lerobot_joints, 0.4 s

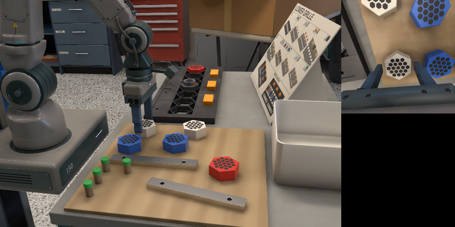R joints -6 3 -1 140 0 37 9, 355 26 871, 0 0 -100, -8 -100 0, 68. Torso joints 426. Camera 624 -800 1276, -21 89 -41, 98 21 -5
{"j1.pos": -6.1, "j2.pos": 3.1, "j3.pos": -1.0, "j4.pos": 140.4, "j5.pos": 0.1, "j6.pos": 36.7, "j7.pos": 9.3, "grip.pos": 62, "t1.pos": 425.5}

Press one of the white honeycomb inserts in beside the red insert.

{"j1.pos": -6.0, "j2.pos": 3.4, "j3.pos": -1.0, "j4.pos": 140.5, "j5.pos": 0.1, "j6.pos": 36.2, "j7.pos": 9.3, "grip.pos": 25, "t1.pos": 425.5}
